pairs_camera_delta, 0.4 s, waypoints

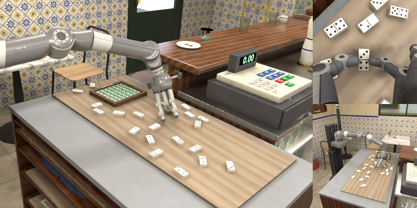R 67 21 1564, 34 89 30, -9 34 -93, 18, tips 0 -24 158, 30 109 170, 0 17 160, -30 108 169. Base. Camera 738, 7 -90 -44

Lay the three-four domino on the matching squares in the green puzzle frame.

position x=-57 y=-21 z=+10 rotation rx=-6.2 ry=-32.9 rz=-2.5 grip=-15 thumb thumb_x=+0 thumb_y=+3 thumb_z=-1 index index_x=+0 index_y=-6 index_z=+2 middle middle_x=+0 middle_y=-4 middle_z=-2 ring ring_x=+0 ring_y=-5 ring_z=+4 | base forward=+0 left=+0 turn_left=+0.0
